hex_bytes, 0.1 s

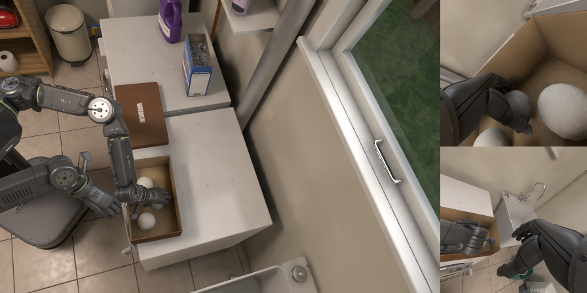R -163 1015 243, 1 100 1, 89 -1 -46, 64, tips 13 1 105, 18 76 106, 3 78 105, -10 78 102, -24 80 90. L -16 1291 310, 0 100 0, -98 0 -21, 77, tips 13 6 105, 18 -84 105, 3 -85 106, -11 -84 102, -23 -84 88. Camera 1340, 17 90 41, 98 -19 0

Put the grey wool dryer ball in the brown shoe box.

7CE81B7F080D7F381276480082E8018007CD8018007CF8008007CE8008067C48087FC7FD8698008008004098017C180180083A80180083C80080083C800800836814
